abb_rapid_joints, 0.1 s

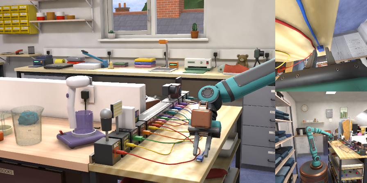R joints -42 -16 130 50 59 -94, 298 416 24, -26 65 -71, -93 -37 0, 28. Base. Camera -344 1385 471, 68 -70 -19, -72 -69 -3
MoveAbsJ [-42.4,-16.0,129.9,50.2,59.0,-93.9], vmax, fine, tool0;
g_MoveTo 27.7;
Set_base [0.0,0.0,0.0];

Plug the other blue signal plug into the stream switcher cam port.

MoveAbsJ [-42.8,-15.7,130.5,50.8,58.1,-94.5], vmax, fine, tool0;
